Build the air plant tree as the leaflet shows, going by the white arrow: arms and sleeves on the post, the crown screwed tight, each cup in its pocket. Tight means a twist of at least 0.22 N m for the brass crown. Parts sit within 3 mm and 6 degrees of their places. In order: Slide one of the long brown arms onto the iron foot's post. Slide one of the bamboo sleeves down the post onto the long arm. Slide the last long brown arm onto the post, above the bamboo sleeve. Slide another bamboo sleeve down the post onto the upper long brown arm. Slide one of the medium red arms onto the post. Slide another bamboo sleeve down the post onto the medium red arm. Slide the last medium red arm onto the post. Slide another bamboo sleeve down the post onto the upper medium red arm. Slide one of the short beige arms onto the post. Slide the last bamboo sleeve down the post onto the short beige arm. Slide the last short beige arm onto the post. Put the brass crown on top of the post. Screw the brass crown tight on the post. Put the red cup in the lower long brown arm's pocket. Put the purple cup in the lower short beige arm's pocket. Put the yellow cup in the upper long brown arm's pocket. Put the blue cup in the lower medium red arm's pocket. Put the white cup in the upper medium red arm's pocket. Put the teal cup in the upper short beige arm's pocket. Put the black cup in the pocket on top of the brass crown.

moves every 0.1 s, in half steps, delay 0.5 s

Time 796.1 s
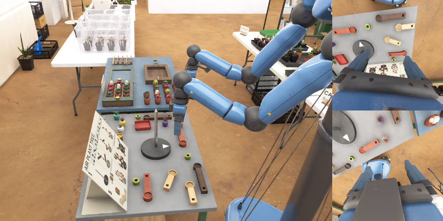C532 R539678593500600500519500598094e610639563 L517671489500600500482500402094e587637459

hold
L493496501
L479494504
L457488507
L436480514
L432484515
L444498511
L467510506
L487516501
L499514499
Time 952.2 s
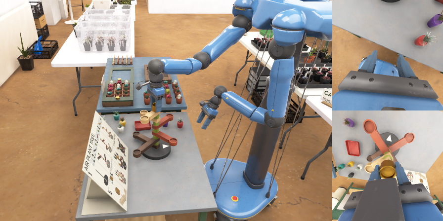C532 R490678538500600500550500414043e550631590 L556726571460590486466500594057e641684530

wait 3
R500498500500520500500
R500498500500544500500
R500498500500564500500
R500498500500580500500
R500498500500592500500
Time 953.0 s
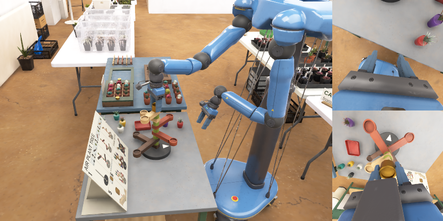C532 R490678538500600500550500414043e550632590 L556726571460590486466500594057e641684530

R500498500500600500500
R500498500500604500500
R500498500500604500500
R500498500500604500500
R500498500500604500500
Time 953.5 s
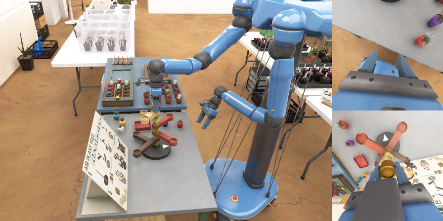C532 R490678538500600500488500401043e550632590 L556726571460590486466500594057e641684530

R501498499500604500500
R501498499500604500500
R500498500500604500500
R500498500500604500500
R499498499500604500500
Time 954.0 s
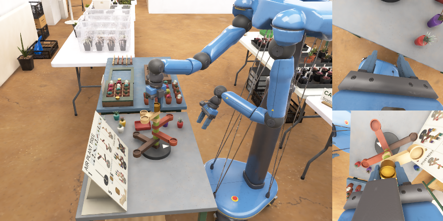C532 R490678539500600500410500456043e550632590 L556726571460590486466500594057e641684530

R499498499500604500500
R499498499500602500500
R499498499500602500500
R499496499500604500500
R499496499500604500500
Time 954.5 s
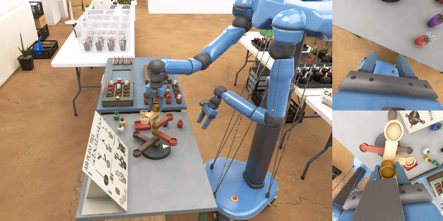C532 R490678539500600500409500542043e550632590 L556726571460590486466500594057e641684530

R499496499500604500500
R500496500500604500500
R500496500500604500500
R500496500500604500500
R500496500500604500500
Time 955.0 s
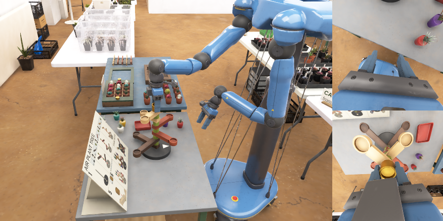C532 R490678538500600500495500600043e550632590 L556726571460590486466500594057e641684530

R500496500500604500500
R500496500500604500500
R500496500500604500500
R500496500500602500500
R500496500501600499500
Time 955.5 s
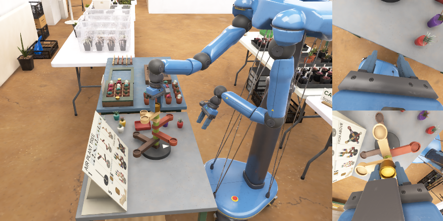C532 R490678538500600500581500559043e550632590 L556726571460590486466500594057e641684530

R500496500501586499500
R500496500500566500500
R500496500500538500500
hold
hold
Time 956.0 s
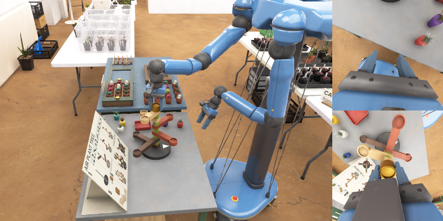C532 R490678538500600500594500466043e550632590 L556726571460590486466500594057e641684530

R500498500500500500511
hold
hold
R501500501500498500500
R501502501500486500500
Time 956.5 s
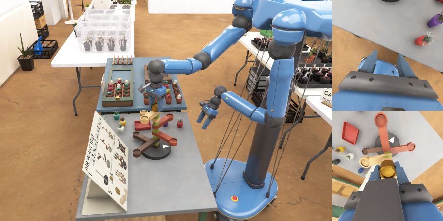C532 R490678538500600500578500438043e550631590 L556726571460590486466500594057e641684530

R501502501500470500500
R501500501500444500500
R500500500500422500500
R500500500500408500500
R500500500500398500500
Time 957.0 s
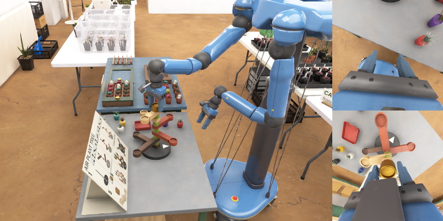C532 R490678538500600500580500439054e550631590 L556726571460590486466500594057e641684530

R500500500500396500500
R503500500500396500500
R503498500500396500500
R500500500500394500500
R500500500500394500500
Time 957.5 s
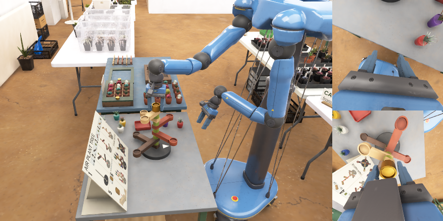C532 R490678538500600500600500502054e550632590 L556726571460590486466500594057e641684530

R500500500500396500500
R500498500501396499500
R500498500501396499500
R500498500500396500500
R501500501499394499500
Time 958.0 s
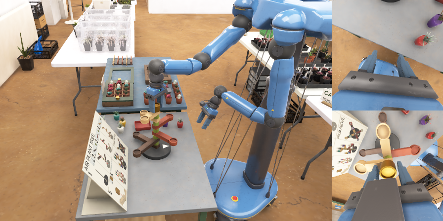C532 R490678538500600500543500590054e550632590 L556726571460590486466500594057e641684530

R501500501500394500500
R500498500500396500500
R500498500500396500500
R500500500500396500500
R500500500500396500500
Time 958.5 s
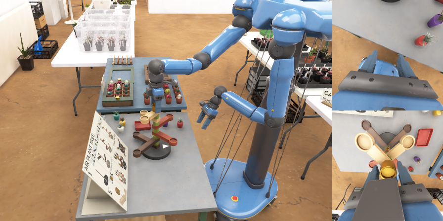C532 R490678538500600500456500590054e550631590 L556726571460590486466500594057e641684530

R500498500500396500500
R500498500500394500500
R500500500500394500500
R500500500500396500500
R500500500499396499500
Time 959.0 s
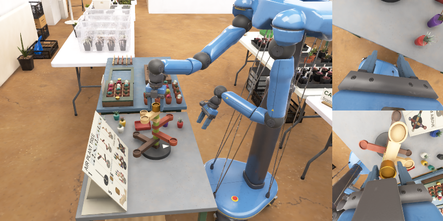C532 R490678538500600500400500502054e550631590 L556726571460590486466500594057e641684530

R501498501499396499500
R501498501499396501500
R500500500499394501500
R500500500500398500500
R500500500500414500500
